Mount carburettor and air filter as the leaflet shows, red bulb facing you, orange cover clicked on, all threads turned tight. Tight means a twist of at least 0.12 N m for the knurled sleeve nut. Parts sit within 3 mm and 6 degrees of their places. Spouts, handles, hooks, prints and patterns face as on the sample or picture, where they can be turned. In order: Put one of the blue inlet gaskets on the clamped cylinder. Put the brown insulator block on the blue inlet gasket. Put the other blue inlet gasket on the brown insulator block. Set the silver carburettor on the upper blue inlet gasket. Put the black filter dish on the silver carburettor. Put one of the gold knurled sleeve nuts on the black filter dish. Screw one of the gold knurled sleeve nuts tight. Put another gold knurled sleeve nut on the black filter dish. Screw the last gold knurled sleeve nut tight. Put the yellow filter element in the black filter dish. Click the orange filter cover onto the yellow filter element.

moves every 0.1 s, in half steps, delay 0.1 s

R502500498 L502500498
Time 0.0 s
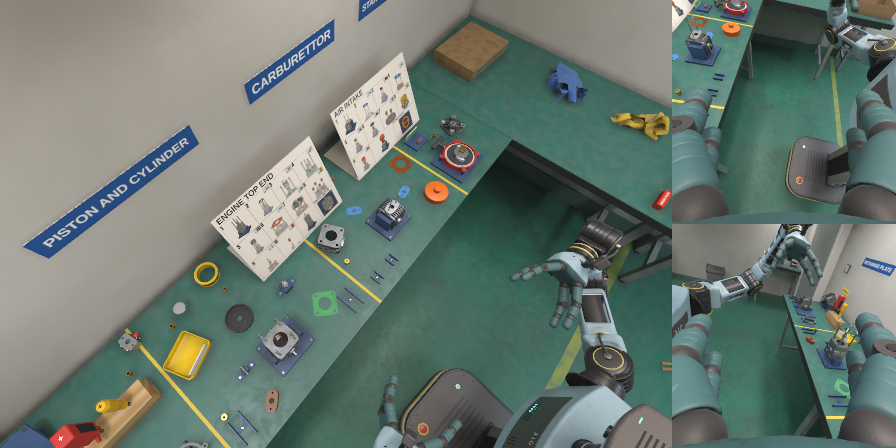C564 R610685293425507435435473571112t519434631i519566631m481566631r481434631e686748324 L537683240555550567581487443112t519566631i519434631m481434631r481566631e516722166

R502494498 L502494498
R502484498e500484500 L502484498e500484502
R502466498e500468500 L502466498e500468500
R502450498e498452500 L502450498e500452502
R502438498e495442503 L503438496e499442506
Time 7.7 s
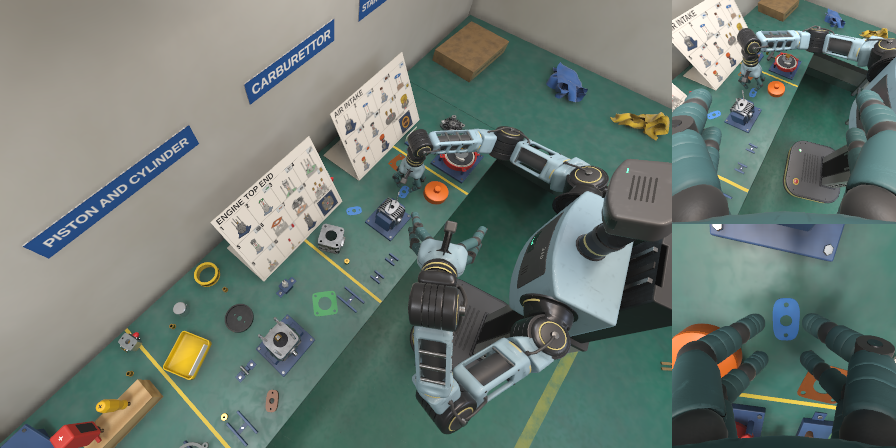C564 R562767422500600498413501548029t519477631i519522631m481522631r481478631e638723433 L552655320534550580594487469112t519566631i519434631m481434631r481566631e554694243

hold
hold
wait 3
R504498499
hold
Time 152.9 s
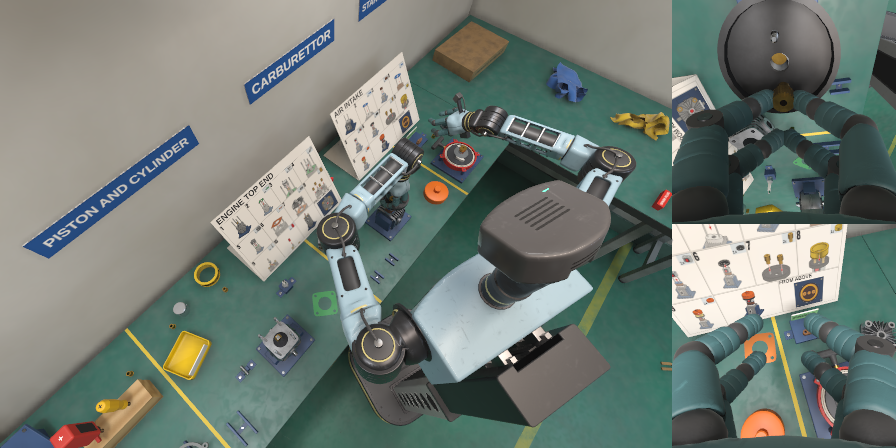C564 R584721455457567561582500557032t519476631i519524631m481524631r481476631e666675372 L538737385490599492557499418009t518512630i519487630m481495627r481505627e498682328

L499496516502624500500t500490496i500516493m500510495r500489495
L501496513502604498500t500499500i500499500m500499500r500499500
L502496509500572498500t500502500i500498500m500498500r500502500
L503498505500538498500t500504500i500496500m500496500r500504500
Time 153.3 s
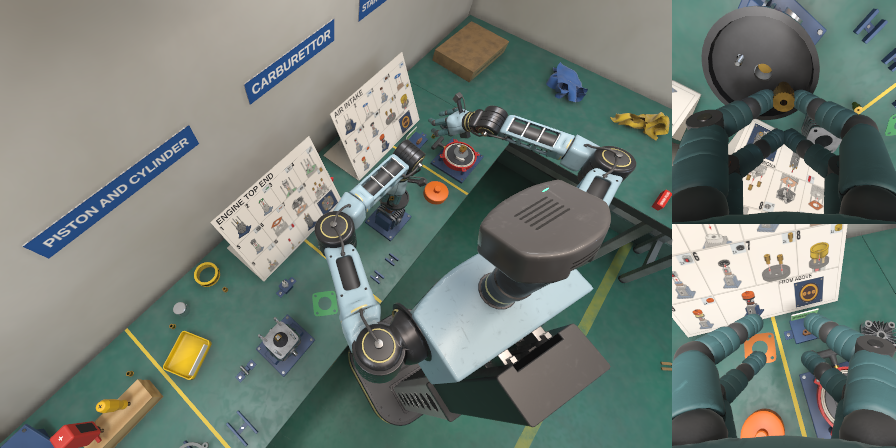C564 R584721455457567561582500557032t519476631i519524631m481524631r481476631e666675372 L537737388487599501492500400010t518513630i519486630m481494627r481506628e497680328

Lt500506500i500494500m500493501r500509501
Lt500506500m500490502r500510502
Lt500504500m500491503r500509502
Lt500501500m500493502r500507502
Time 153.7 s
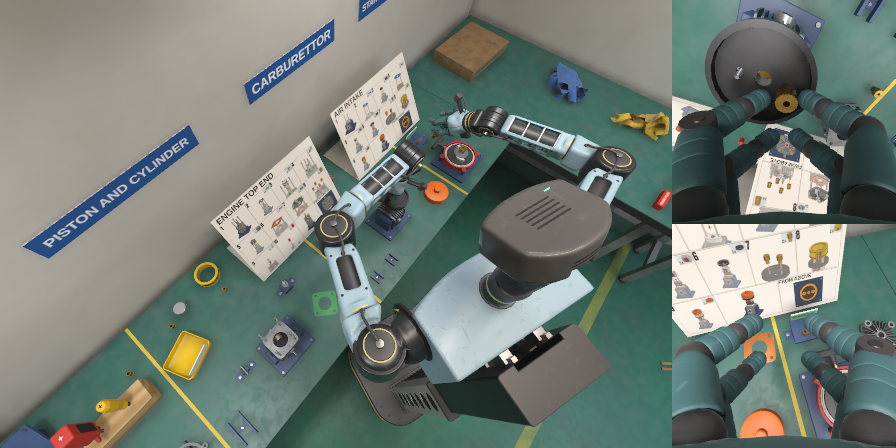C564 R584721455457567561582500557032t519476631i519524631m481524631r481476631e666675372 L538736390489599504468500405021t518519631i519481631m481489628r481512629e496679328

hold
L499498496500496500500m500497501r500503501
L498498491500478500500
L498498489500452500500
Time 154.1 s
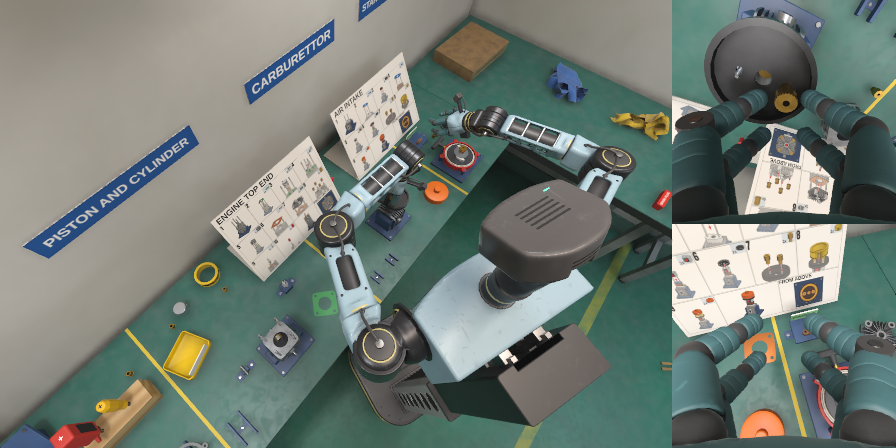C564 R584721455457567561582500557032t519476631i519524631m481524631r481476631e666675372 L538736390489599504469500405026t518521631i519479631m481481630r481519631e496679328

L499498484500416500500
L500498480500388500500
L503498478500370500500e512516500
L506500479500364502500e515520499
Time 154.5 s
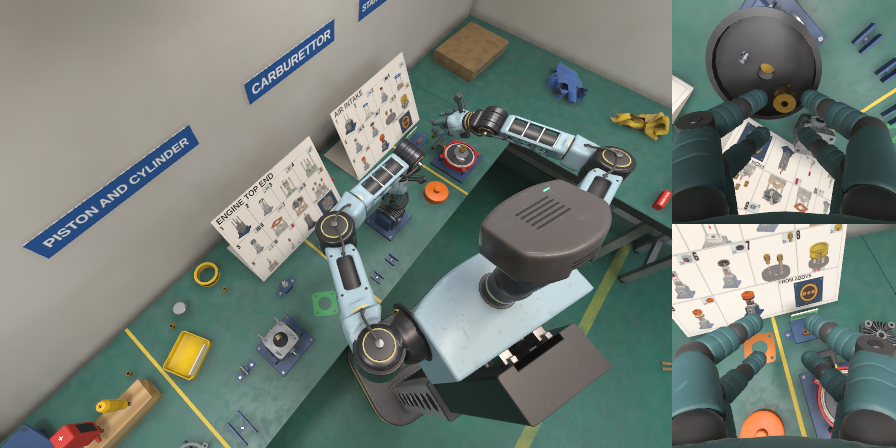C564 R584721455457567561582500557032t519476631i519524631m481524631r481476631e666675372 L538736388488599498512500401026t518521631i519479631m481480631r481520631e497680328

L512500482500362502500e515518499
L513500484500362502500e511516498
L515498487500364500500e507518497
L517498489500364500500e505520497
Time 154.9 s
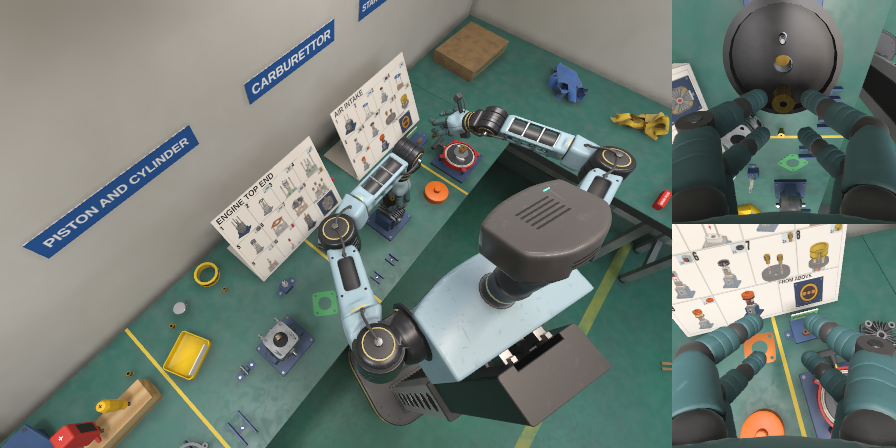C564 R584721455457567561582500557032t519476631i519524631m481524631r481476631e666675372 L540736385492599491575500434026t518521631i519479631m481480631r481520631e499683328

L518500493500364500500e503518496
L519500498500362500500e503520496
L518498504500362500500e501520494
L517498506500362500500e501520494
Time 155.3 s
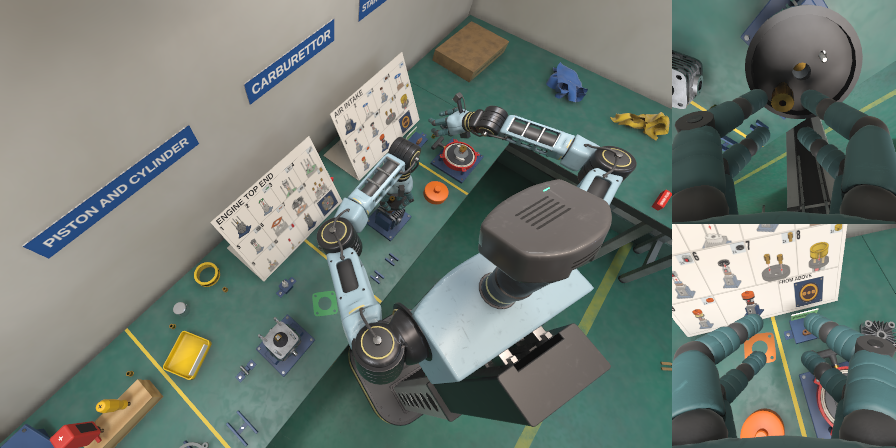C564 R584721455457567561582500557032t519476631i519524631m481524631r481476631e666675372 L543736384501599488599500511026t518521631i519479631m481480631r481521631e499687327

L514500509500362500500e499520494
L512498513500362500500e501520494
L505500513500364500500
L503498515500364500500
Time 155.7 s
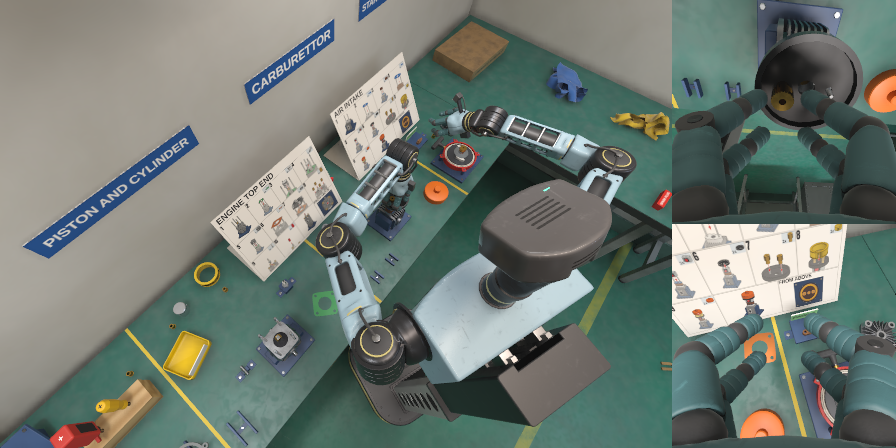C564 R584721455457567561582500557032t519476631i519524631m481524631r481476631e666675372 L546736386510599493558500582026t518521631i519479631m481480631r481521631e498691326

L499498514500364500500
L495498515500362500500t500495500i500505500m500505500r500495500
L493500515500362500500i500510500
L489500514500366500500t500495500i500504500m500505500r500495500e513518497
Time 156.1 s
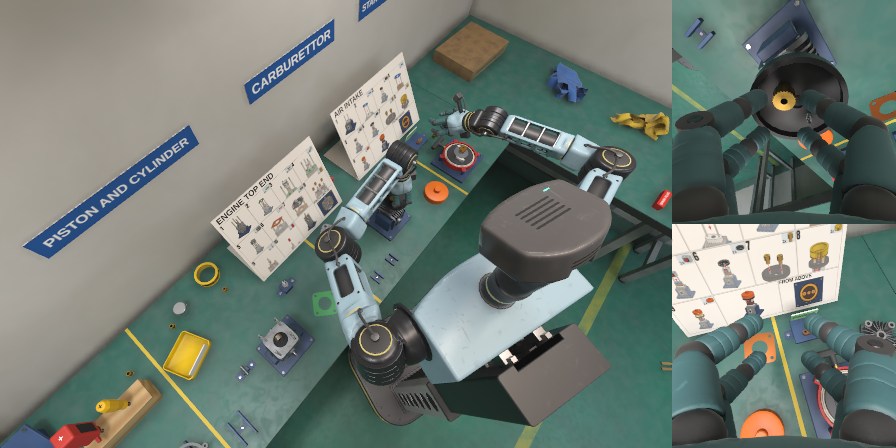C564 R584721455457567561582500557032t519476631i519524631m481524631r481476631e666675372 L546736390512599504469500595024t518520631i519480631m481480631r481520631e498693324

L488498508500386500500t500495500i500505500m500505500r500495500
L491498504500416500500t500495500i500499500m500505500r500495500
L496498499500470500500t500493497i500512496m500511496r500490496
L503500495500524500500t500486493i500523489m500520489r500480490
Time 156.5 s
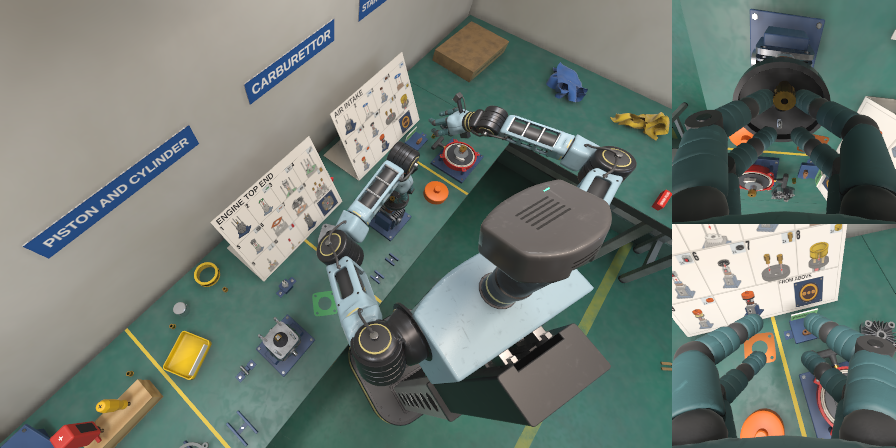C564 R584721455457567561582500557032t519476631i519524631m481524631r481476631e666675372 L545736392506599510414500551014t518515632i519485631m481487631r481513631e499696324

L509498488502576500500t500481489i500531482m500526483r500474484
L510498484502610500500m500520487r500480487
L508498479500630500500t500481491i500531483m500521488r500479488
L505496477500638500500i500530483r500479487
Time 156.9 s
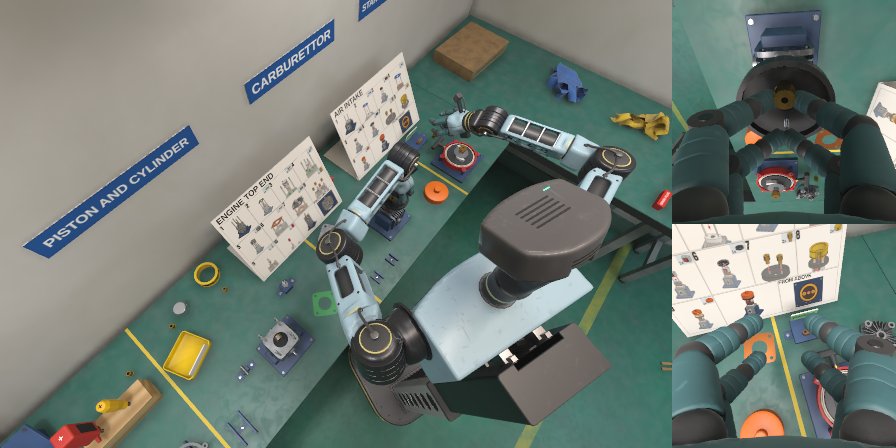C564 R584722455457567561582500557032t519476631i519524631m481524631r481476631e666675372 L546737392508599509428500569010t518513630i519487630m481495627r481506627e499695324

L501496476500638500500e503482507
L497496477500638500500e507482508
L492498478500638500500e508480510
L488496481500640500500e506476509
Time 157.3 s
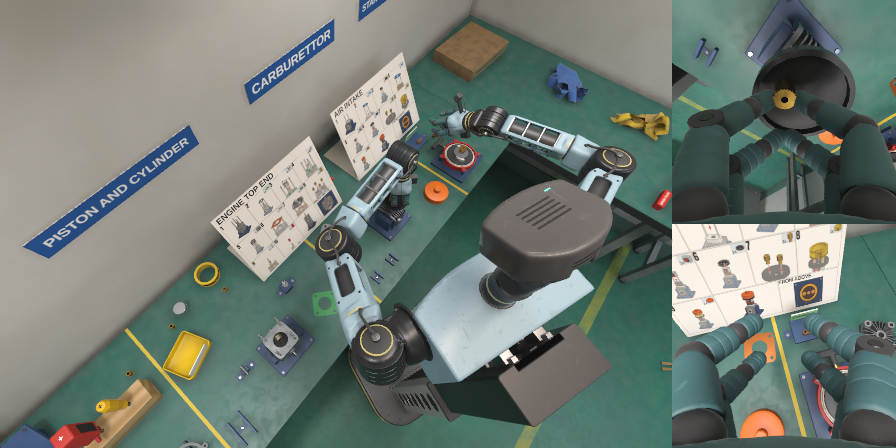C564 R584721455457567561582500557032t519476631i519524631m481524631r481476631e666675372 L547737388512599498512500599009t518513630i519487630m481495628r481506628e498692325

L485496485500640500500e506474509
L482496486500640500500e507478508
L479498492500638500500
L478496496500638500500
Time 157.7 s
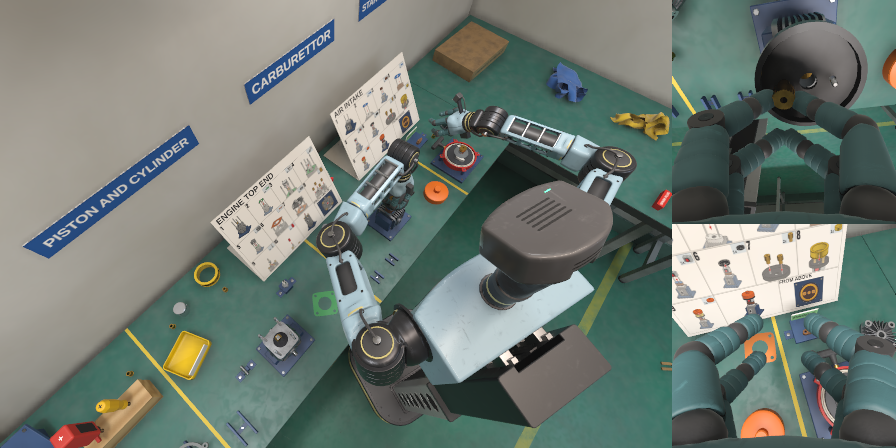C564 R584721455457567561582500557032t519476631i519524631m481524631r481476631e666675372 L545737384507599490582500557009t518512630i519487631m481495628r481506628e499689326

L480496500502638500500
L479496504502640498500
L482498508500640498500
L483496513500640500500
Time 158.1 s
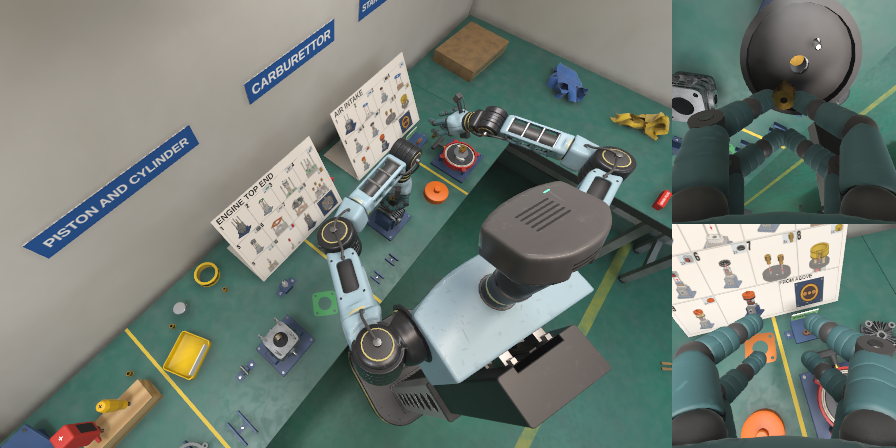C564 R584721455457567561582500557032t519476631i519524631m481524631r481476631e666675372 L541737383497599488598500478009t518512630i519487631m481495628r481506628e499685327

L488496516500638500500
L492496517502638500500
L496496518500640498500e494488501
L500496518500636498500t501486494i499524488m500516491r500484491e492492498
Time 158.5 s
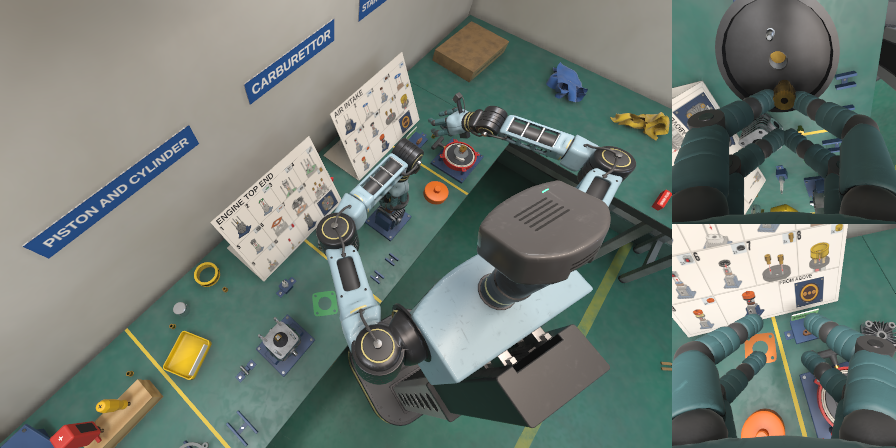C564 R584721455457567561582500557032t519476631i519524631m481524631r481476631e666675372 L538737386489599494549500413009t518513630i519487631m481495628r481506628e498681328

L505496515500616500500t500495498i500508497m500506497r500494497
L506496509500590500500t500501500i500499500m500499500r500501500
L505496505500556500500t500502500i500497500m500497500r500503500
L502498500t500504500i500495500m500495500r500504500
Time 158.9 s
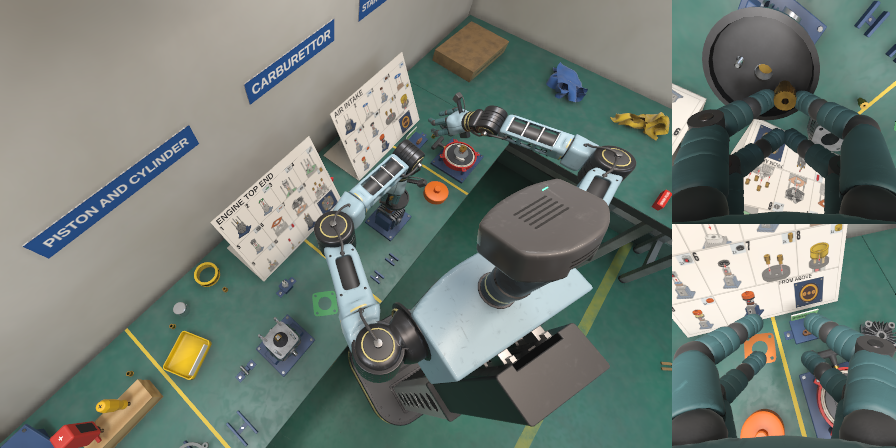C564 R584721455457567561582500557032t519476631i519524631m481524631r481476631e666674372 L538736389487599502480500402013t518515631i519486631m481494628r481507628e497680328

L500498498t500506500i500493500m500490502r500509502
Lt501506500i500495500m500489502r500510502
Lt501502500m500491502r500509502
L499498496500496498500m500494501
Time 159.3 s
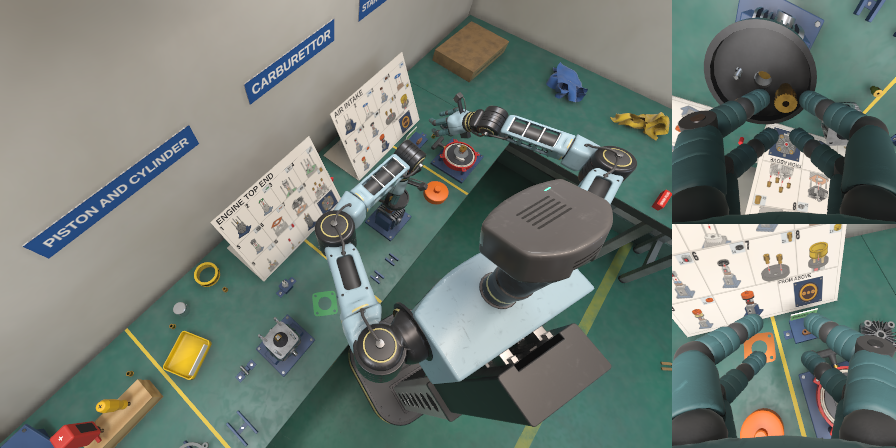C564 R584721455457567561582500557032t519476631i519524631m481524631r481476631e666675372 L538736390488599504468500405025t518521631i519480631m481486630r481514629e497679328

L497498493500476498500m500496501r500504501
L498500489500450500500
L499500485500416500500
L500498480500388500500
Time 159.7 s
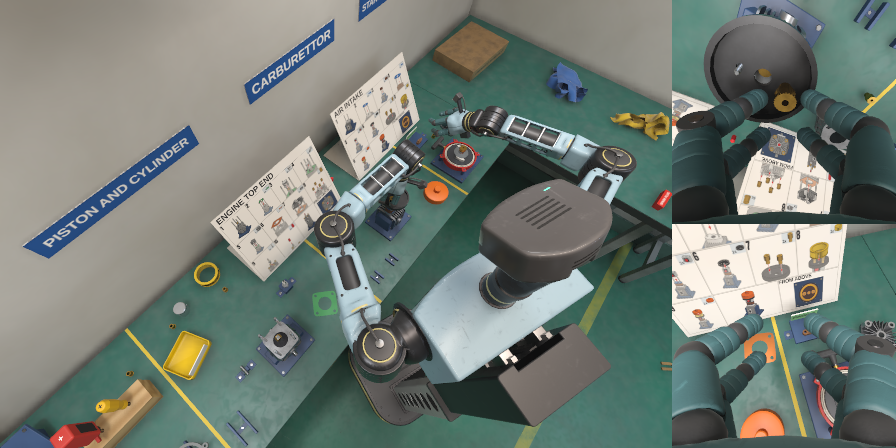C564 R584721455457567561582500557032t519476631i519524631m481524631r481476631e666675372 L538736389488599502481500402025t519521631i519479631m481480631r481520631e497679328

L504498478502372500500
L506498479500366500500e512520500
L510500482500364500500
L512500484500362500500
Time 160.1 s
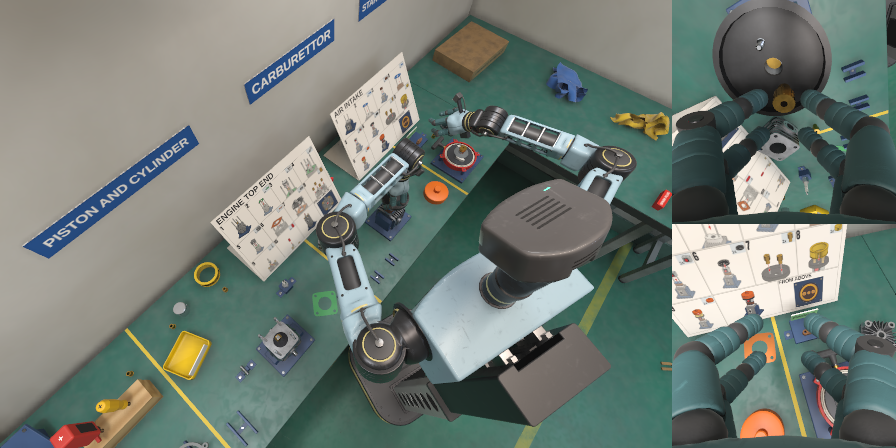C564 R584721455457567561582500557032t519476631i519524631m481524631r481476631e666675372 L538736387489599495541500409025t519521631i519479631m481479631r481521631e498681328

L515500487500362502500
L519498490500362500500
L520498494500362500500
L519498498500362500500
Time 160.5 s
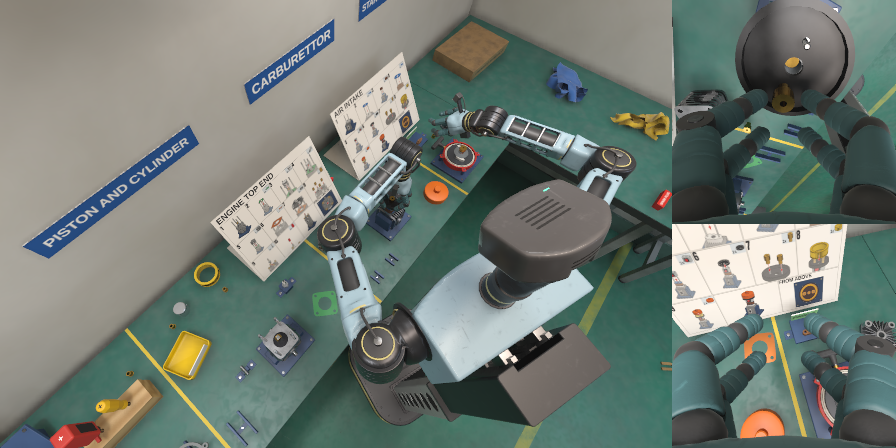C564 R584721455457567561582500557032t519476631i519524631m481524631r481476631e666675372 L542736384498599488598500480025t519521631i519479631m481479631r481521631e499685327

L516500503500362500500e503524495
L515500505500364500500
L512498509500364500500
L512498511500364500500
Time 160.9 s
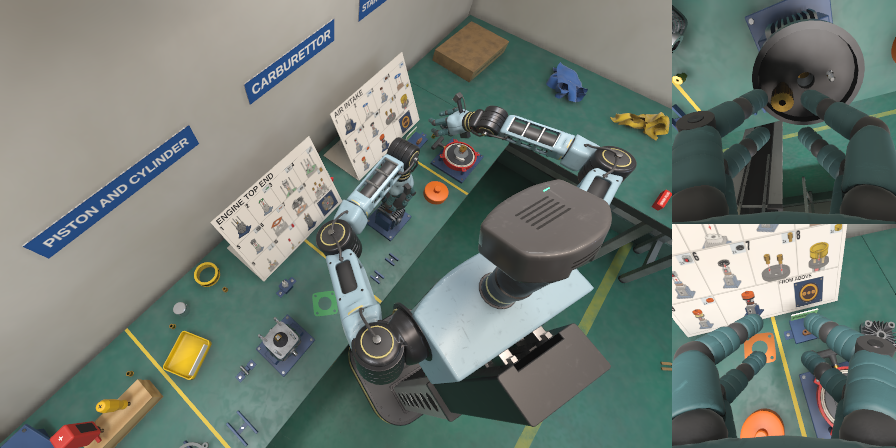C564 R584721455457567561582500557032t519476631i519524631m481524631r481476631e666675372 L545736385506599490586500551025t519521631i519479631m481479631r481521631e499688326

L507500514500362500500
L505498515500362500500
L499498516500362500500e504522493
L495498515500362500500t500495500i500505500m500505500r500495500
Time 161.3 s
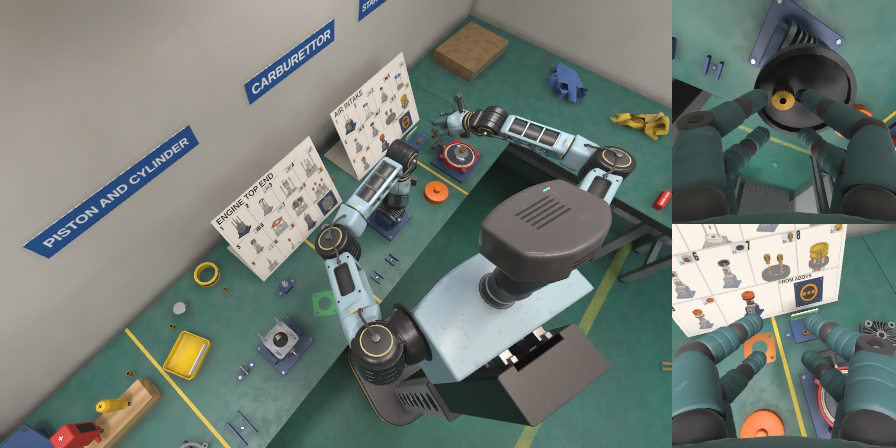C564 R584721455457567561582500557032t519476631i519524631m481524631r481476631e666675372 L547736388512599499510500600025t519521631i519479631m481479631r481521631e498691325

L491500514500362500500t500491500r500491500
L489500512500366500500t500496500i500505500r500496500
L488498508502386500500t500496500i500505500m500505500r500496500
L491498504502416500500t500501500i500505500r500497500
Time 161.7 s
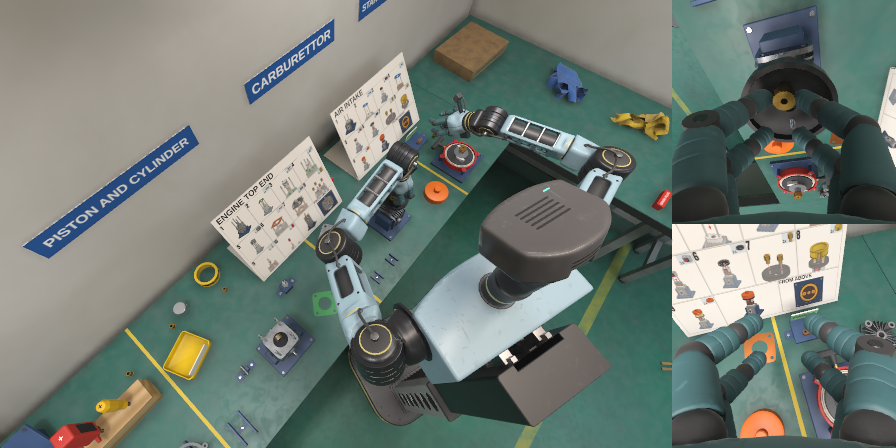C564 R584721455457567561582500557032t519476631i519524631m481524631r481476631e666675372 L546736391509599508433500574015t519515631i519484631m481484631r481515631e499695324

L496498499500470500500t500497499i500505499m500504499r500496499
L503498495500524500500t500489495i500516493m500515493r500485493
L508498489500578500500t500481491i500525486m500524486r500475486
L509498486500612500500t500480490i500528483m500524485r500476485e498490502
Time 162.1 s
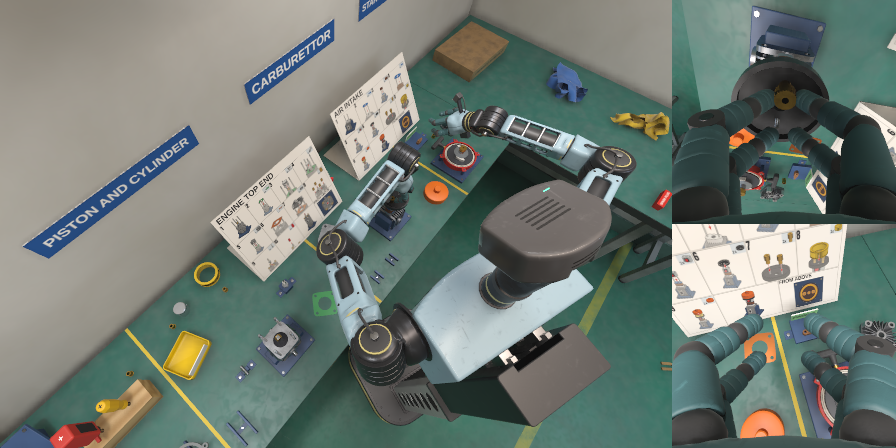C564 R584721455457567561582500557032t519476631i519524631m481524631r481476631e666675372 L545736392506599510415500552012t519515631i519487631m481490629r481509629e499695324

L510498482500630500500t500480490i500528483
L506498479500636500500t500481491i500529483m500520488r500480488
L503498478500638500500
L499498477500638498500
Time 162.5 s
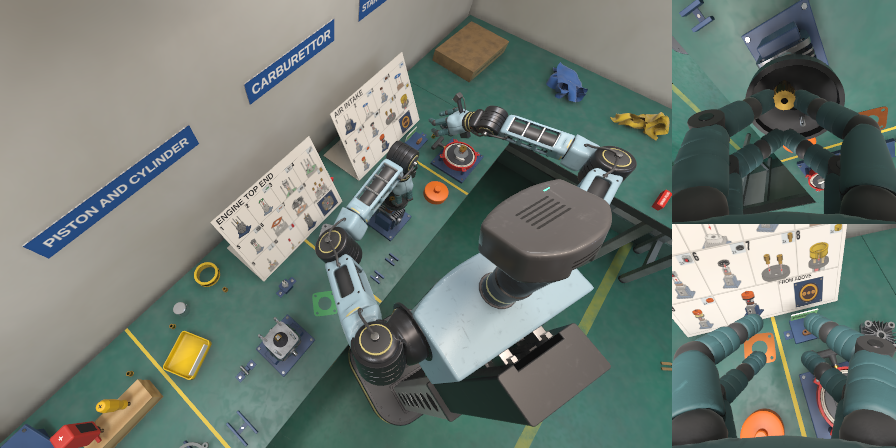C564 R584721455457567561582500557032t519476631i519524631m481524631r481476631e666675372 L547737390511599503471500596010t519513630i519487631m481495627r481505627e498693324

L494498478500638498500
L490498480500636500500
L487496483500636500500
L484498487500638500500e511482508
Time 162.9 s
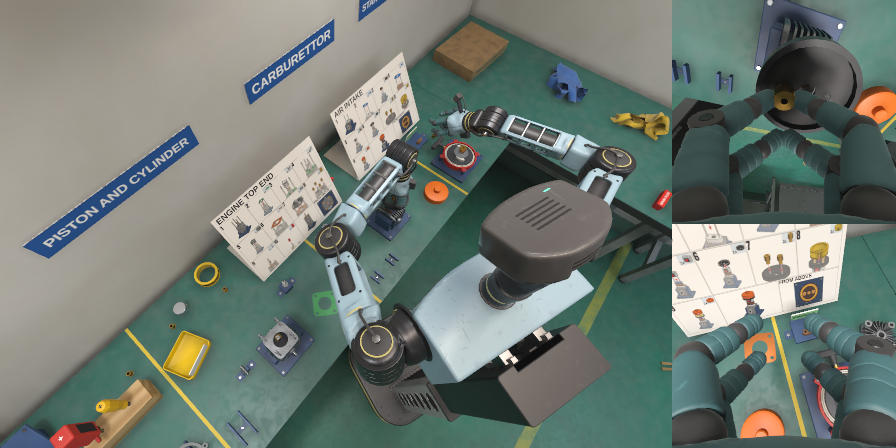C564 R584721455457567561582500557032t519476631i519524631m481524631r481476631e666675372 L546737386510599493552500586009t519513630i519487631m481495627r481505627e498689326

L482496490500638500500e511486506
L481498492500638500500e509484506
L480498498500638500500
L481498502500638500500
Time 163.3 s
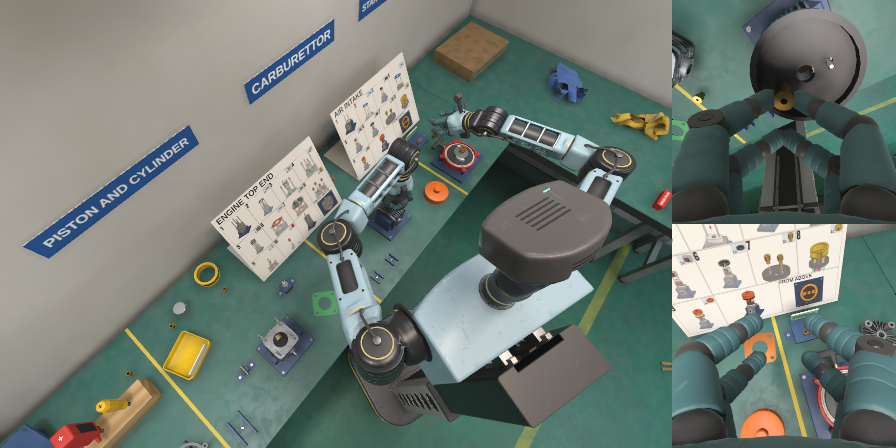C564 R584721455457567561582500557032t519476631i519524631m481524631r481476631e666675372 L543737384502599488598500519009t519513630i519487631m481495627r481505627e499687327

L483496505502638500500
L484496509502638498500
L487498512500638498500
L491496514500638500500
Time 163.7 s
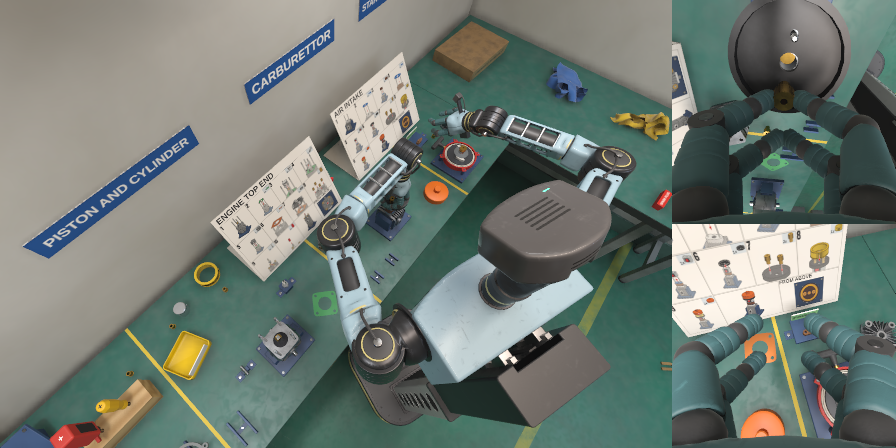C564 R584721455457567561582500557032t519476631i519524631m481524631r481476631e666675372 L540737384493599489586500448009t519513630i519487631m481495627r481505627e499683328

L494496517500638500500
L498496518502634500500t500486494i500523488m500515492r500485491
L501498515500614500500t500495499i500508497m500505498r500495498e496496499
L504496511500588500500t500501500i500499500m500499500r500501500
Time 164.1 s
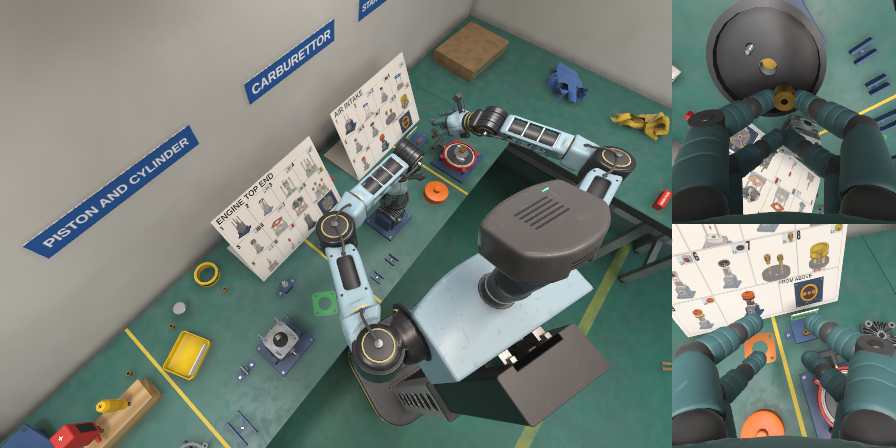C564 R584721455457567561582500557032t519476631i519524631m481524631r481476631e666675372 L538737387488599497519500402010t519513630i519487631m481494627r481505627e497680328

L503498505500554500500t500503500i500497500m500497500r500503500
Lt500504499i500495500m500495500r500505500
Lt500505500i500493500m500491502r500510502
Lt500505500m500490502r500511502
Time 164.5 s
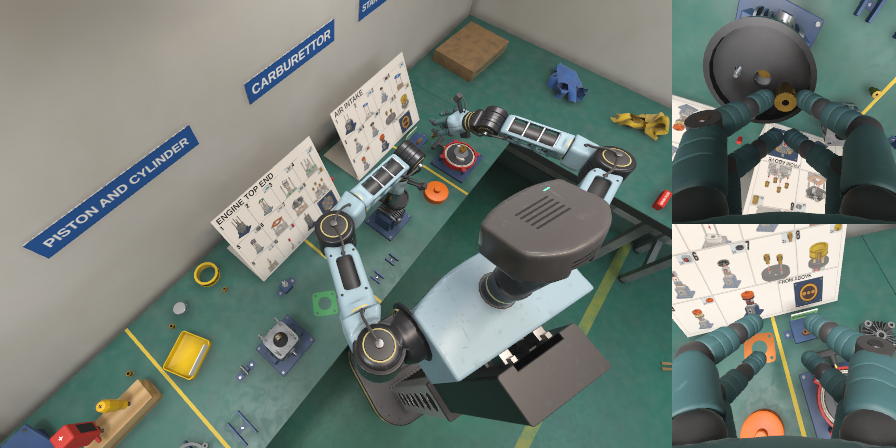C564 R584721455457567561582500557032t519476631i519524631m481524631r481476631e666675372 L538736390488599503470499405015t519517631i519485631m481492628r481507628e497679328

Lt500502501i500497500m500492503r500509503
Lm500494502r500506502
hold
L499498496500488498500
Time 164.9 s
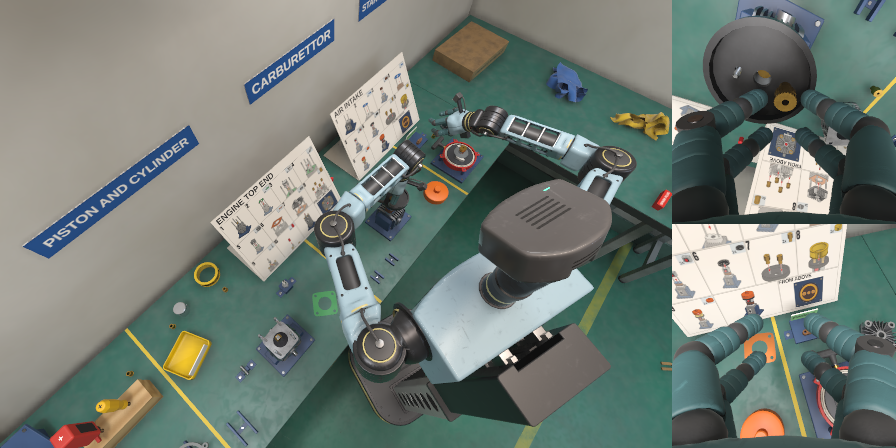C564 R584721455457567561582500557032t519476631i519524631m481524631r481476631e666675372 L538736390488599504469500405026t519521631i519479631m481481631r481519630e496679328

L500498492500466498500
L499498487500434500500m500499500r500501500
L500498482500400500500
L503498478500378500500
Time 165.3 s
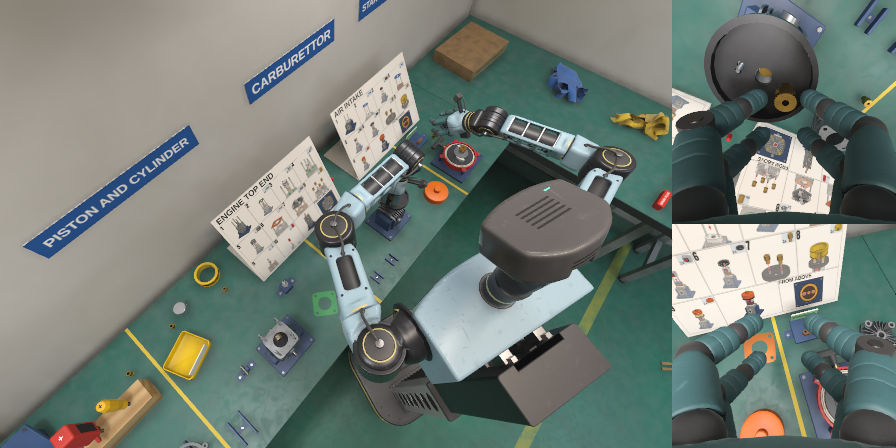C564 R584721455457567561582500557032t519476631i519524631m481524631r481476631e666675372 L538736389488599502480500402025t519521631i519479631m481480631r481520631e497680328

L504498478500366500500
L508500479500364500500
L512500482500362502500e513520499
L515500485500364502500e511520498
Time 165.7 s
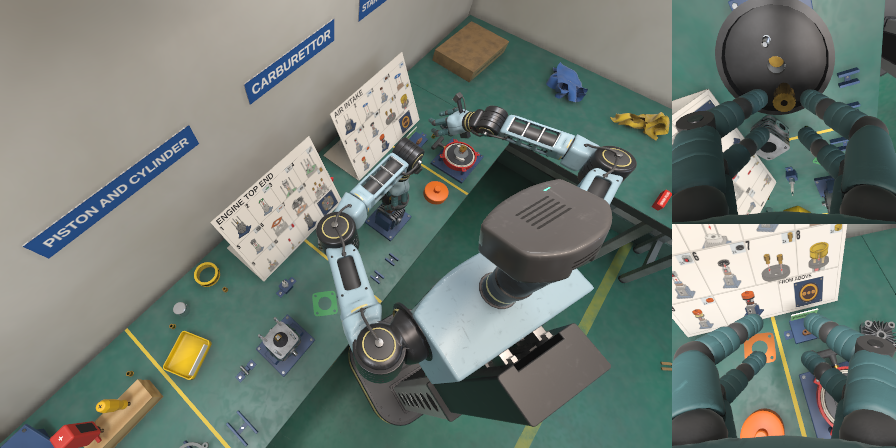C564 R584721455457567561582500557032t519476631i519524631m481524631r481476631e666675372 L539736386491599493560500420025t519521631i519479631m481479631r481521631e498681328

L517498487500362500500e508522500
L518498493500362500500e505520497
L517500495500362500500e503520496
L516500501500364500500e501520494
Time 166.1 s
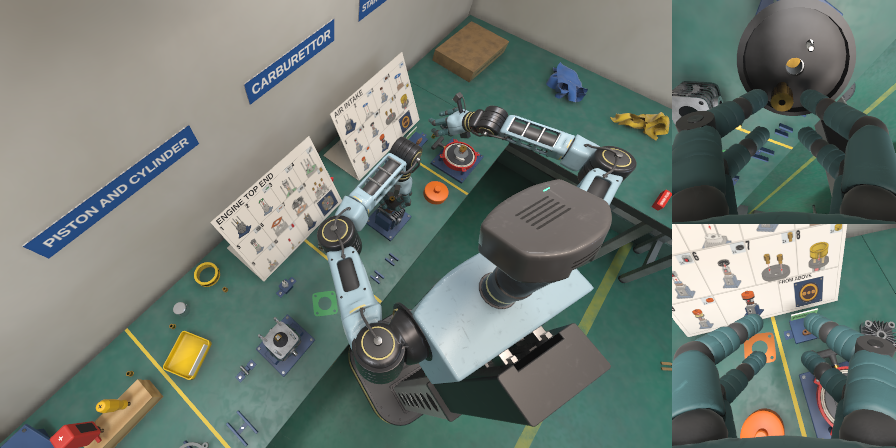C564 R584721455457567561582500557032t519476631i519524631m481524631r481476631e666675372 L542736384499599488600500491025t519521631i519479631m481479631r481521631e499685327

L518500504500364500500
L515498507500362500500
L512498511500362500500
L509498514500362500500
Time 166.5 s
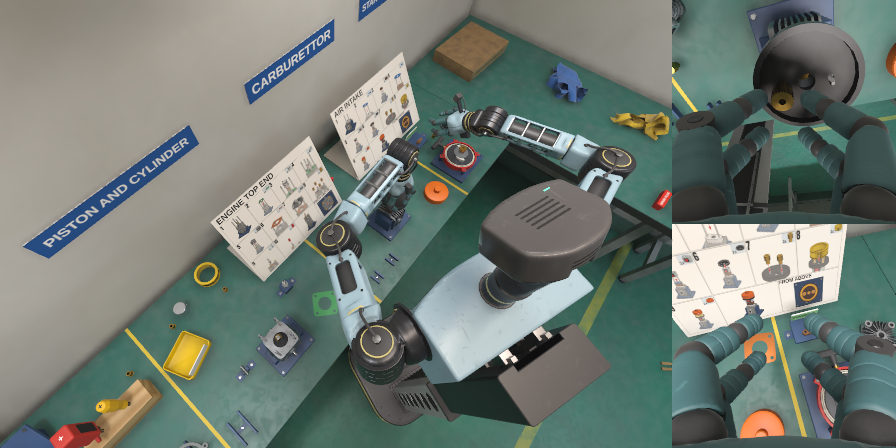C564 R584721455457567561582500557032t519476631i519524631m481524631r481476631e666675372 L545736385508599491574500568025t519521631i519479631m481479631r481521631e498689326

L505500515500364500500
L501498515500364500500e503522495
L497498516500362500500
L495498515500362500500t500495500i500505500m500505500r500495500
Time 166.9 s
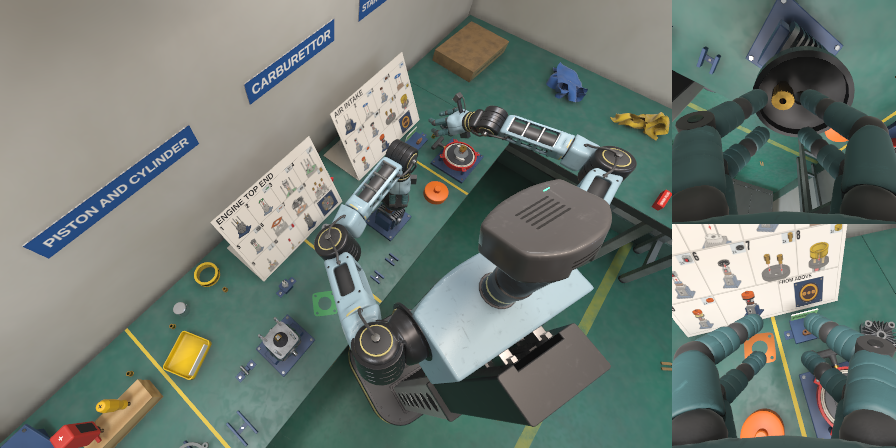C564 R584721455457567561582500557032t519476631i519524631m481524631r481476631e666675372 L547736388512599500499500600025t519521631i519479631m481479631r481521631e498692325

L491500514500362500500
L490500510500376500500t500495500m500505500
L489498506500398500500t500495500i500505500m500505500r500495500
Lt500496500i500505500m500505500r500495500
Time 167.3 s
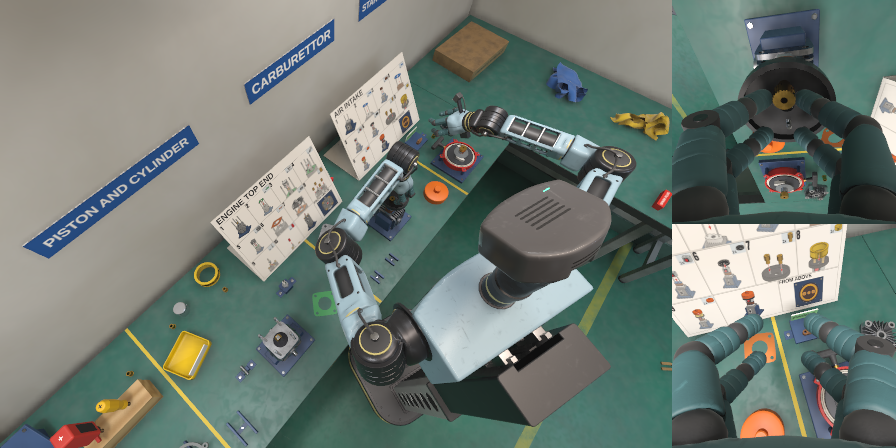C564 R584721455457567561582500557032t519476631i519524631m481524631r481476631e666675372 L545736392508599508426500568016t519516631i519483631m481483631r481517631e499695324

L499498496502496500500t500499500i500501500m500501500r500499500
L506500491502552500500t500491496i500512495m500511495r500489495
L509500486500596500500t500483492i500523488m500521489r500479489e500492502
L510498482500622500500t500479489i500529483m500527484r500473484e499488504
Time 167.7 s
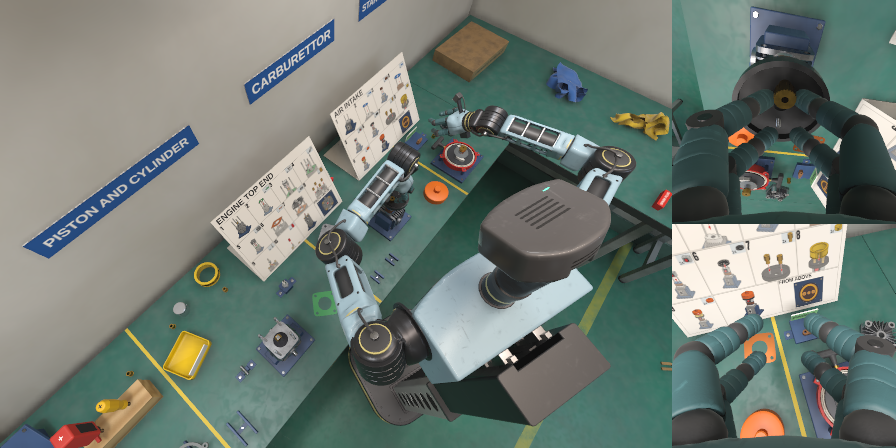C564 R584721455457567561582500557032t519476631i519524631m481524631r481476631e666675372 L545736392506599510415500553014t518515632i519485631m481487631r481513631e498695324

L508498479500634500500m500520488r500480488e501484506
L504498478500638500500t500480490i500529484m500521488r500480488e501482506
L501496478500638500500i500529483
L497496477500638500500
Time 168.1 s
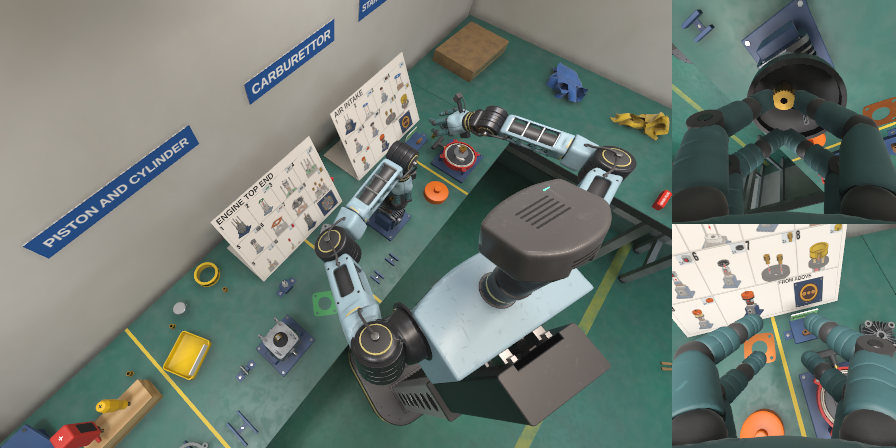C564 R584721455457567561582500557032t519476631i519524631m481524631r481476631e666675372 L547737389512599502481500598010t519513630i519487630m481495627r481505627e498693324

L492496478500636500500
L490498481500636500500
L485496483500638500500
L482496486500638500500
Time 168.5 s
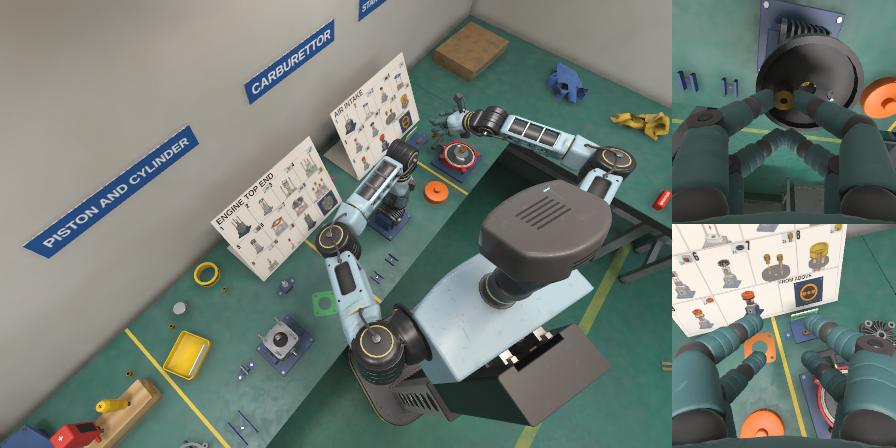C564 R584721455457567561582500557032t519476631i519524631m481524631r481476631e666675372 L546737385509599492560501580010t519512630i519487630m481495628r481505627e498689326

L482496490500638500500
L480496496500638500500e509484506
L480498500500638498500
L481496504500638498500
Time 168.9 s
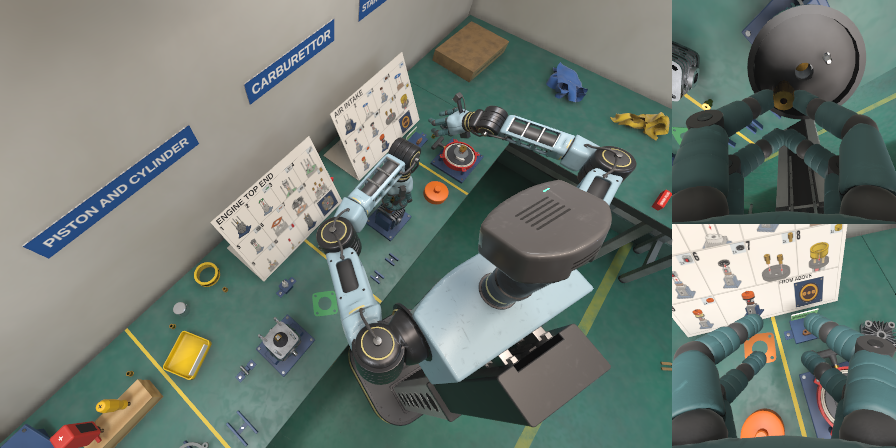C564 R584721455457567561582500557032t519476631i519524631m481524631r481476631e666675372 L543737384501599487600501508010t519512630i519487630m481495628r481505627e499685327

L482496507502638500500
L485496511502638500500
L489496514502638500500
L492496517500638500500
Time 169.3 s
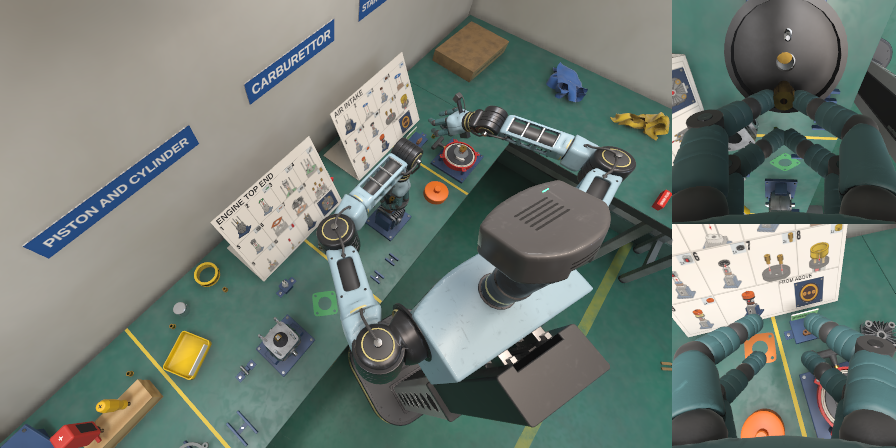C564 R584721455457567561582500557032t519476631i519524631m481524631r481476631e666675372 L539737385491599491573500431010t518513630i519487630m481495628r481505627e498682328

L496496518500638500500
L501496516500624498500t500490496i500516493m500511494r500489494
L503496513500602498500t500499500i500499500m500500499r500501500
L505496507502570498500t500502500i500498500m500498500r500502500
